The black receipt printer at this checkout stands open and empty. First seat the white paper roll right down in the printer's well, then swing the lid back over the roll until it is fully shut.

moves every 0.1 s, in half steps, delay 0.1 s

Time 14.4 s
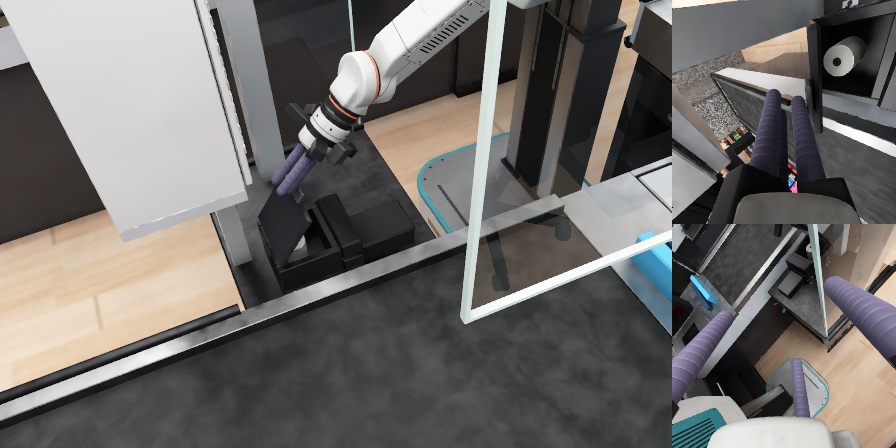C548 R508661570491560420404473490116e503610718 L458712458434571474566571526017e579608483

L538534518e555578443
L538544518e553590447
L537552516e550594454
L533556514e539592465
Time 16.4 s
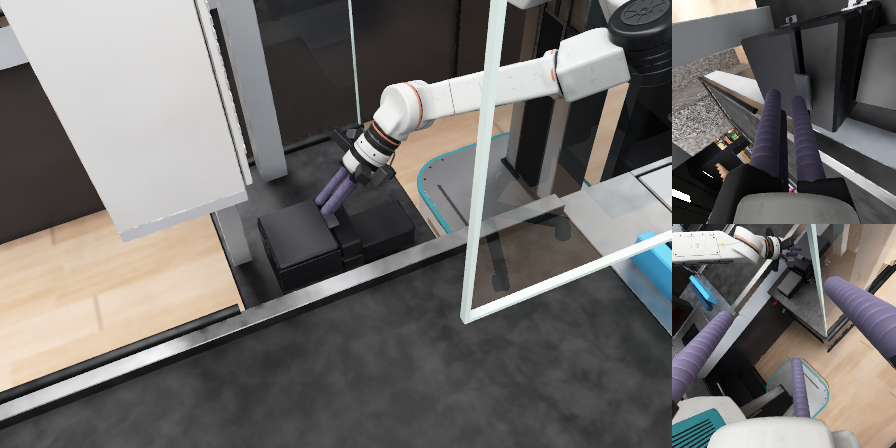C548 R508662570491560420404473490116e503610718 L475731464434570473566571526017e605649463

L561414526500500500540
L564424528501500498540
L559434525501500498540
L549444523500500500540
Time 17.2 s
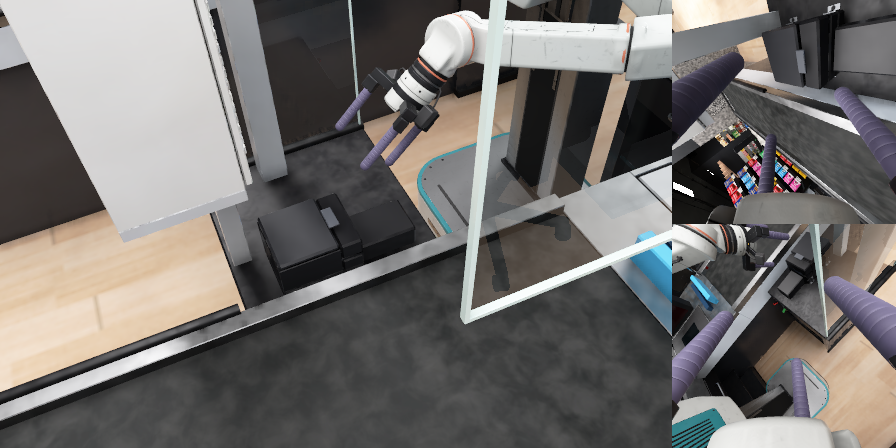C548 R509661570491560420404473490116e503610718 L495706473434571473566571526116e632654465

hold
hold
hold
hold
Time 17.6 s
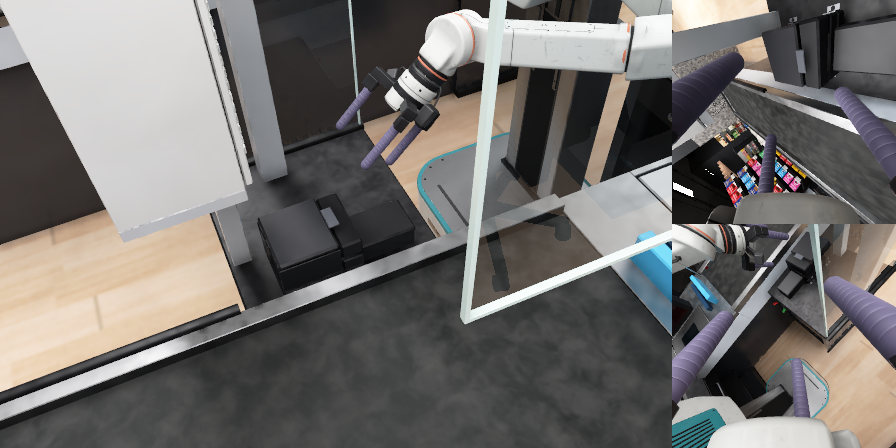C548 R509661570491560420404473490116e503610718 L495706473434571473566571526116e632654465

hold
hold
hold
hold
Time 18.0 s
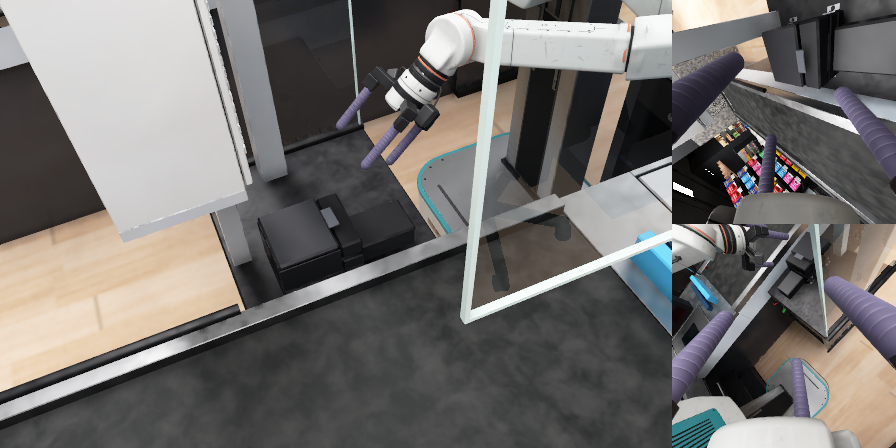C548 R509661570491560420404473490116e503610718 L495706473434571473566571526116e632654465

done
